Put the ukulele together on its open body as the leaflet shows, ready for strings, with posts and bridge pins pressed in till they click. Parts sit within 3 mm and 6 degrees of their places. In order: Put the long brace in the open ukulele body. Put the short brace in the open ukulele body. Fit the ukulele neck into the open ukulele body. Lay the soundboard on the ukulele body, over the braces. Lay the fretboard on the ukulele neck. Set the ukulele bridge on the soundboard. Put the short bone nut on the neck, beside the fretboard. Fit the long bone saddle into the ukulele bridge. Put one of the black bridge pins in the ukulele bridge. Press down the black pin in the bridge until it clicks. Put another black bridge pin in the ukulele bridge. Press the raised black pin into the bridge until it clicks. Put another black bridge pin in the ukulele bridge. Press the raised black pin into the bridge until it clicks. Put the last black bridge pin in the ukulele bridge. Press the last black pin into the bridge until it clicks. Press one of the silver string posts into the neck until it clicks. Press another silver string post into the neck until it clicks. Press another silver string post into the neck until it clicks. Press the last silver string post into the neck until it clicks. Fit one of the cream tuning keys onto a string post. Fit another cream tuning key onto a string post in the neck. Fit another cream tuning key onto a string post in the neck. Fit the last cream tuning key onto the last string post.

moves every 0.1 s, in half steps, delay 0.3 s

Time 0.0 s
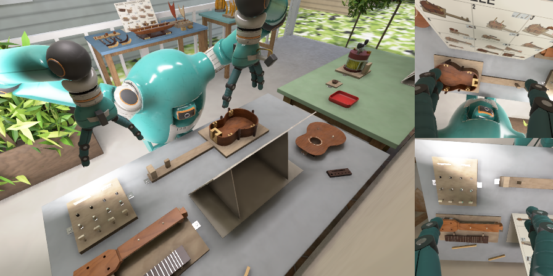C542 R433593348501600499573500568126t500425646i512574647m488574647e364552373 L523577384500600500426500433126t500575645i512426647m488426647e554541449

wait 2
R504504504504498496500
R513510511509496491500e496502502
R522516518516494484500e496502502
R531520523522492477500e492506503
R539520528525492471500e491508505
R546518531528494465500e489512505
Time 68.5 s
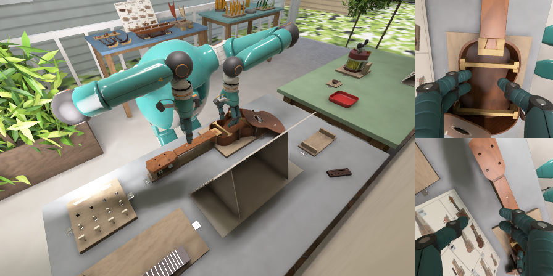C542 R480611379501600499480501598048t500467645i512532647m488532647e409571363 L517634425495600496440500580040t500530646i512473647m488472647e579564471

Lt500495500i500505500m500505500
Lt500495500i500505500m500505500
Lt500495500i500505500m500505500
Lt500495500i500505500m500505500
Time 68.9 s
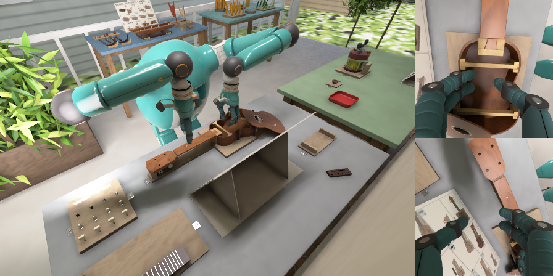C542 R480611379501600499480501598048t500467645i512532647m488532647e409571363 L517634425495600496440500580028t500524646i512479647m488478647e579564471

Lt500495500i500505500m500505500
Lt500495500i500505500m500505500
Lt500495500i500505500m500505500
Lt500495500i500505500m500505500
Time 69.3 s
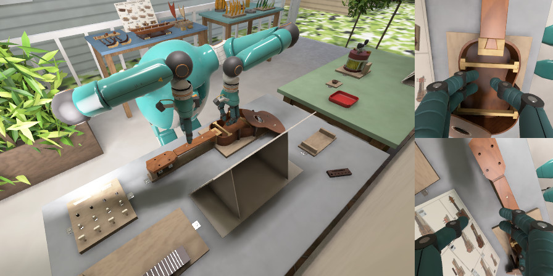C542 R480611379501600499480501598048t500467645i512532647m488532647e409571363 L517634425495600496440500580016t500518646i512485647m488484647e579564471

Lt500495500i500505500m500505500
Lt500495500i500505500m500505500
L504494502t500507500i500492500m500493500
L513476505500504504500t500517500i500482500m500483500
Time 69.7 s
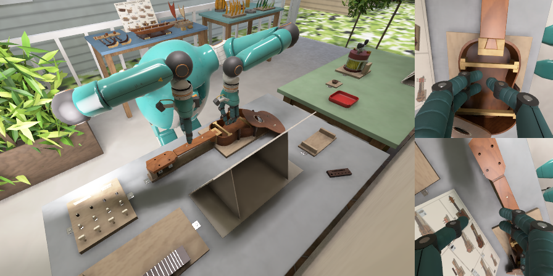C542 R480611379501600499480501598048t500467645i512532647m488532647e409571363 L517634425495600496440500580004t500512646i512490647m488490647e579564471

L527464509499508510500t500524500i500476500m500475500
L554466516496514521500t500527500i500472500m500472500
L577474523495520527500t500527500i500471500m500472500
L588486528495520529500t500528499i500471499m500472499
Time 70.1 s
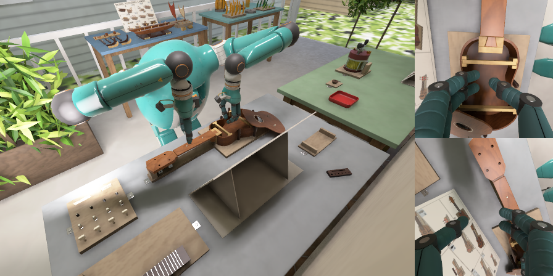C542 R480611379501600499480501598048t500467645i512532647m488532647e409571363 L518630425492600496442499582021t500520646i512482647m488482647e580564473

L588494528495520529500t500525499i500472499m500472499e532532603
L586502526493522527500t500525499i500479500m500479500e520528590
L582512527491522527500t500516500e513528577
L571524524489520527500i500491499m500491499
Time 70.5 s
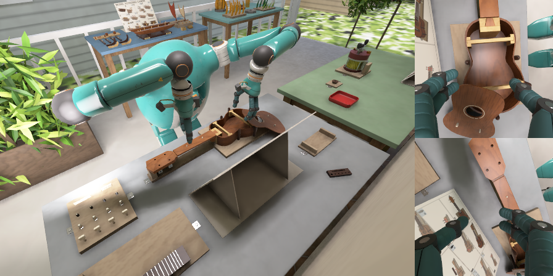C542 R480611379501600499480501598048t500467645i512532647m488532647e409571363 L535626430472596495455492589089t500554646i512448647m488448647e590570494

L552530518491518525500t500504500
L523532509494512515500t500502500i500496500m500496500
L502526504497506506500i500498500m500498500
hold
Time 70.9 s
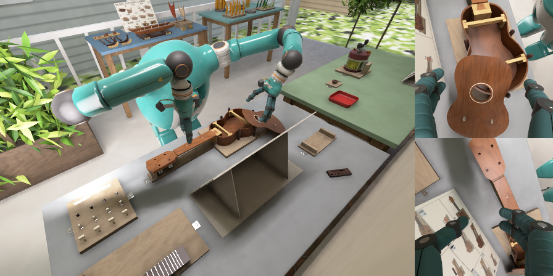C542 R480611379501600499480501598048t500467645i512532647m488532647e409572363 L551629436452588494471491595126t500574646i512429647m488429647e593576512

hold
L500500500
hold
L496504498
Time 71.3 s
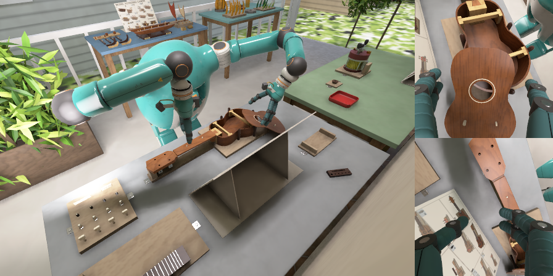C542 R480611379501600499480501598048t500467645i512532647m488532647e409572363 L552633436447585494475491597126t500576646i512426646m488426646e594580514

L490514497
L485522496500498500500
L485522496
L488520497
L490518499
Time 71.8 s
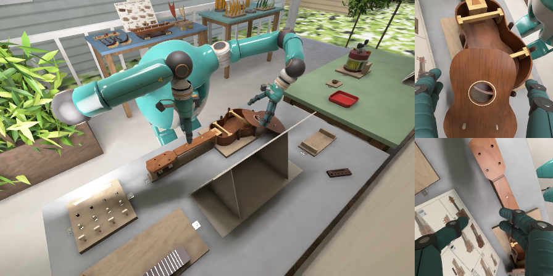C542 R480611379501600499480501598048t500467645i512532647m488532647e409572363 L551635436447585494475491596126t500576646i512426647m488426646e594580514

L492514499
hold
hold
Lt500497500i500503500m500503500
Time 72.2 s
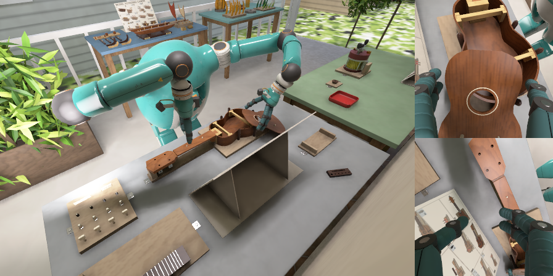C542 R480611379501600499480501598048t500467645i512532647m488532647e409572363 L548639435447585494475491596126t500576646i512426647m488426646e595582512

Lt500495500i500505500m500505500
Li500505500m500505500
Lt500496500i500505500m500505500
Lt500496500i500505500m500505500
Lt500498500i500505500m500500499
Lt500496501i500503501m500503501
Lt500489504i500507503m500509503
Lt500483504i500513503m500514503
Li500513503m500513503
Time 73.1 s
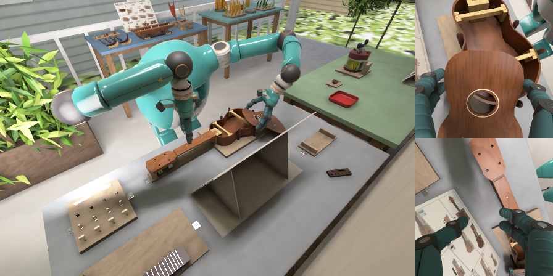C542 R480611379501600499480501598048t500467645i512532647m488532647e409572363 L548639435447585494475491596120t500570645i512433646m488432646e595582512

Lt500483503i500514503m500514503
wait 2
L500490500501498494500
L500478500503496488500
L498474500502494484500
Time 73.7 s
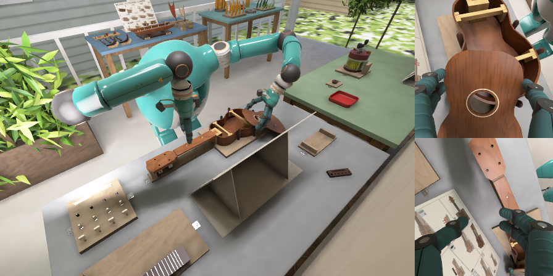C542 R480611379501600499480501598048t500467645i512532647m488532647e409572363 L548639435447585494475491596117t500568646i512434647m488434647e595582512

L496476500504492483500
L492480499504492481500
L490482497504494479500
L486484498504492479500e493476477
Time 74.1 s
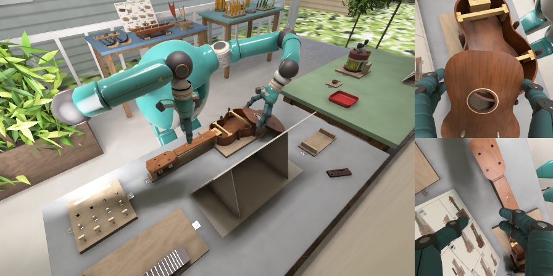C542 R480611379501600499480501598048t500467645i512532647m488532647e409572363 L548636435454589494471492595117t500568646i512434647m488434647e594579512

L484484498506492479500e493474473
L483484496506492479500
L483486496504492479500
L484488498504494479500
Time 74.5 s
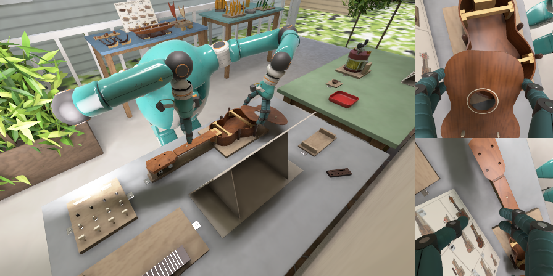C542 R480611379501600499480501598048t500467645i512532647m488532647e409571363 L546632435468595494465494593117t500568646i512434647m488434647e593575508

L486488498504494479500
L488490497504494481500
L490492497503494488500
L496496498501498494500
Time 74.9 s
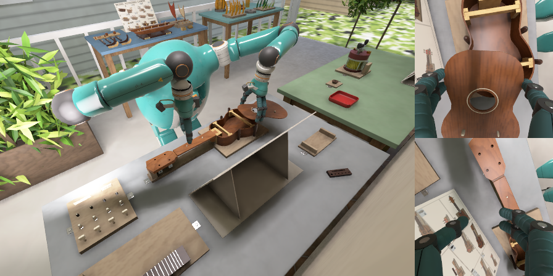C542 R480611379501600499480501598048t500467645i512532647m488532647e409571363 L543629435484599496459497591117t500568646i512434647m488434647e592571501

hold
L500498500500500500500
hold
L496500498
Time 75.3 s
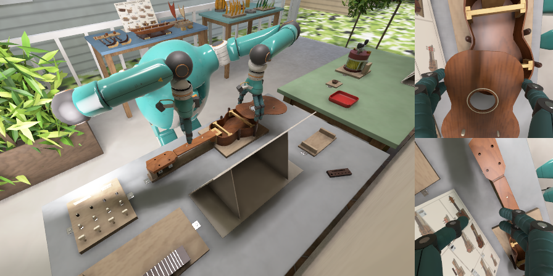C542 R480611379501600499480501598048t500467645i512532647m488532647e409571363 L541627434494600497455500589117t500568646i512434647m488434647e590568496

L481502494500496500500
L464506488502494498500
L450506482502492498500e482488448
L441508479502490498500e477486440
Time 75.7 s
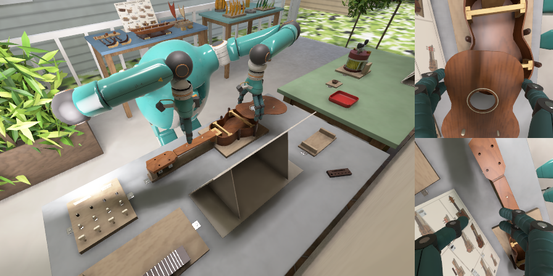C542 R480611379501600499480501598048t500467645i512532647m488532647e409571363 L541627434494600497455500589117t500568646i512434647m488434647e590568496

L439508479500490498500e473490437
L439508479500490498500e471492437
L441510479500490498500e469494439
L443514478500492498500e467496441
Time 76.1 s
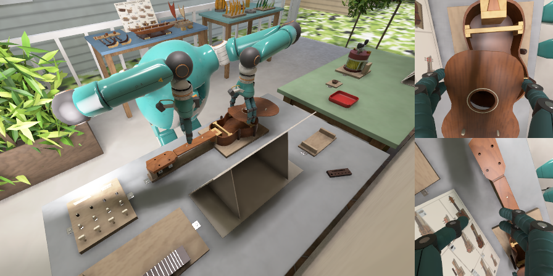C542 R480611379501600499480501598048t500467645i512532647m488532647e409572363 L531629431495600498450499586117t500568646i512434647m488434647e586566485

L454518483500494498500e470498451
L464520488500494500500
L475522491500494500500
L483520494
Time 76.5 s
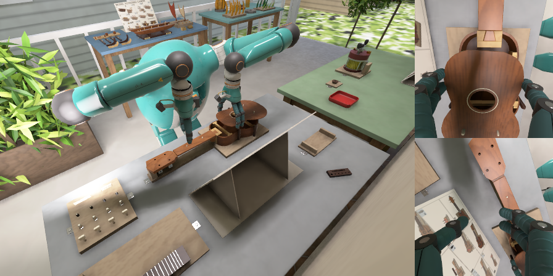C542 R480611379501600499480501598048t500467645i512532647m488532647e409571363 L518631426497600498443500582117t500568646i512434647m488434647e579565471

L492512497
hold
L500500500
hold
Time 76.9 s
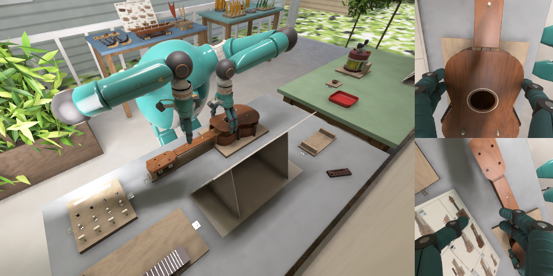C542 R480611379501600499480501598048t500467645i512532647m488532647e409571363 L511636424498600498440500580117t500568646i512434647m488434647e576566465

L500500500
L500510500502500500500
L500518500504500498500
hold
L502504498
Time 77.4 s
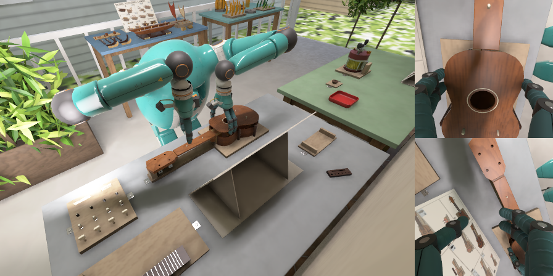C542 R480611379501600499480501598048t500467645i512532647m488532647e409571363 L511636424498600498440500580117t500568646i512434647m488434647e576566464

L500508500
L500514500
L500514500
L502512502
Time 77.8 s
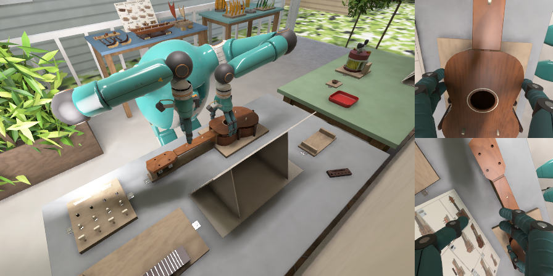C542 R480611379501600499480501598048t500467645i512532647m488532647e409571363 L511639424499600500440499580117t500568646i512434647m488434647e575568463

L502508502
hold
hold
Lt500492502i500507502m500507502
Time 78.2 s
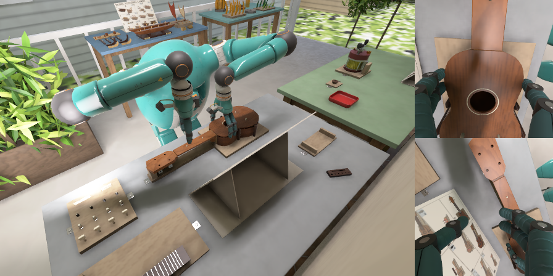C542 R480611379501600499480501598048t500467645i512532647m488532647e409571363 L511642424498600500440499580117t500568646i512434647m488434647e575569462

Lt500499500i500500501m500500501
Lt500501500i500498500m500498500
Lt500502500i500497500m500497500
Lt500503500i500497500m500497500
Lt500504500i500496500m500495500
Li500496500
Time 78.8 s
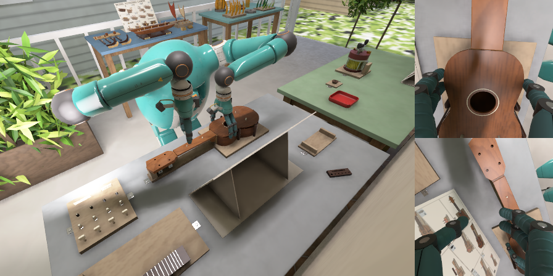C542 R480611379501600499480501598048t500467645i512532647m488532647e409571363 L511642424499600499440500580121t500570646i512432647m488432647e575569462

Lt500502500
Lm500499500
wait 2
L500482500
L502466504t500496500i500504500m500504500
L516468512t500488500i500512500m500512500e509478525
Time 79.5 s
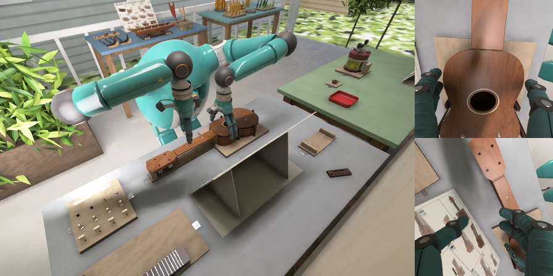C542 R480611379501600499480501598048t500467645i512532647m488532647e409571363 L511642424499600500440499580126t500575646i512426647m488426647e575569462

L529482523
L535490528500500498500t500490499i500509499m500510499
L538496530t500500501i500498499m500499499
L538500530t500497502i500502501m500503501
